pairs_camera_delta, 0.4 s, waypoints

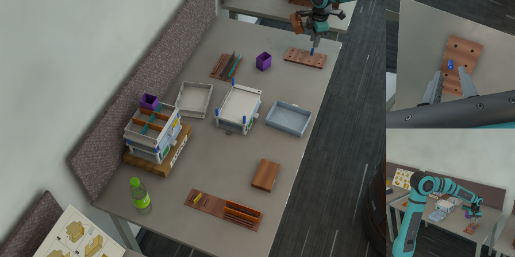R 504 -363 1686, 7 62 78, 9 78 -62, 30. Camera 1860, -8 -62 -78

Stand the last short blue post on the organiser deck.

position x=+3 y=+37 z=+45
